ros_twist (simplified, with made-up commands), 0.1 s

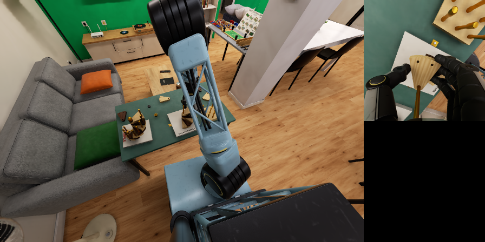R 598 -32 875, -1 0 -100, -85 -53 1, 66, tips 0 -45 175, 30 33 178, 0 44 179, -30 29 178. Base. Camera 9 185 1639, 54 -14 -83, -25 -97 0

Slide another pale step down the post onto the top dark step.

twist: {linear: {x: 0.000, y: 0.000, z: 0.000}, angular: {x: 0.00, y: 0.00, z: 0.00}}
gripper: {position: 0.068}
thumb: {thumb_x: 0.000, thumb_y: 0.000, thumb_z: 0.000}
index: {index_x: 0.000, index_y: 0.013, index_z: 0.000}
middle: {middle_x: 0.000, middle_y: 0.000, middle_z: 0.000}
ring: {ring_x: 0.000, ring_y: 0.000, ring_z: 0.000}
cmd_vel: {linear: {x: 0.000, y: 0.000}, angular: {z: 0.00}}
